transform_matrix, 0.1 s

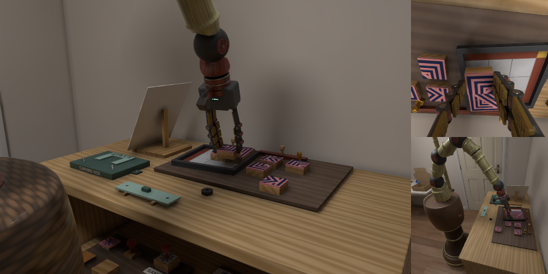R 690 91 80, 33 10 -94, -28 96 0, 49. Base. Camera 14 -480 319, 70 68 -24, 69 -72 -1
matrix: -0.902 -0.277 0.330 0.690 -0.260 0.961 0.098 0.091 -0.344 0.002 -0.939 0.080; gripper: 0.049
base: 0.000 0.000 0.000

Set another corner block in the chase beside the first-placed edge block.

matrix: -0.902 -0.277 0.330 0.691 -0.260 0.961 0.098 0.090 -0.344 0.003 -0.939 0.079; gripper: 0.043
